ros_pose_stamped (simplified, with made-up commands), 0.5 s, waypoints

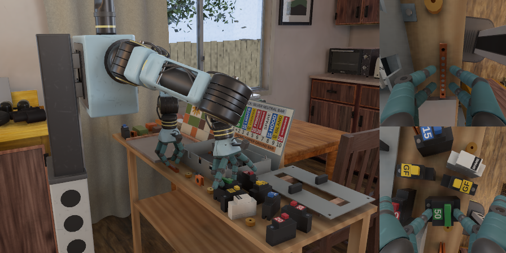R 355 -260 63, 8 -24 -97, -95 -31 0, 112, tips 19 -92 115, 19 92 115, -19 27 131, -19 -27 131. L 278 78 26, -1 0 -100, -100 -9 0, 23, tips 19 20 131, 19 -20 131, -19 -20 131, -19 20 131. Base. Camera -147 -1078 497, 39 88 -26, 91 -41 -2
right_pose: {position: {x: 0.3549, y: -0.2602, z: 0.0628}, orientation: {x: 0.802, y: -0.584, z: 0.105, w: 0.076}}
right_gripper: {position: 0.1117}
right_thumb: {thumb_x: 0.0185, thumb_y: -0.0919, thumb_z: 0.1152}
right_index: {index_x: 0.0186, index_y: 0.0923, index_z: 0.1152}
right_middle: {middle_x: -0.0186, middle_y: 0.0270, middle_z: 0.1313}
right_ring: {ring_x: -0.0186, ring_y: -0.0273, ring_z: 0.1313}
left_pose: {position: {x: 0.2781, y: 0.0785, z: 0.0262}, orientation: {x: 0.737, y: -0.675, z: -0.004, w: 0.000}}
left_gripper: {position: 0.0233}
left_thumb: {thumb_x: 0.0186, thumb_y: 0.0197, thumb_z: 0.1313}
left_index: {index_x: 0.0186, index_y: -0.0198, index_z: 0.1310}
left_middle: {middle_x: -0.0186, middle_y: -0.0197, middle_z: 0.1310}
left_ring: {ring_x: -0.0186, ring_y: 0.0197, ring_z: 0.1311}
base: {forward: 0.0000, left: 0.0000, turn_left: 0.000}

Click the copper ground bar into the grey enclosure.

right_pose: {position: {x: 0.3556, y: -0.2602, z: 0.0632}, orientation: {x: 0.806, y: -0.578, z: 0.106, w: 0.076}}
right_thumb: {thumb_x: 0.0185, thumb_y: -0.0919, thumb_z: 0.1146}
right_index: {index_x: 0.0186, index_y: 0.0916, index_z: 0.1152}
right_middle: {middle_x: -0.0186, middle_y: 0.0091, middle_z: 0.1263}
right_ring: {ring_x: -0.0186, ring_y: -0.0094, ring_z: 0.1263}
left_pose: {position: {x: 0.2784, y: 0.0787, z: 0.0127}, orientation: {x: 0.741, y: -0.671, z: 0.000, w: 0.001}}
left_gripper: {position: 0.0205}
left_thumb: {thumb_x: 0.0186, thumb_y: 0.0156, thumb_z: 0.1313}
left_index: {index_x: 0.0186, index_y: -0.0162, index_z: 0.1310}
left_middle: {middle_x: -0.0186, middle_y: -0.0156, middle_z: 0.1309}
left_ring: {ring_x: -0.0186, ring_y: 0.0161, ring_z: 0.1311}
base: {forward: 0.0001, left: -0.0003, turn_left: 0.000}
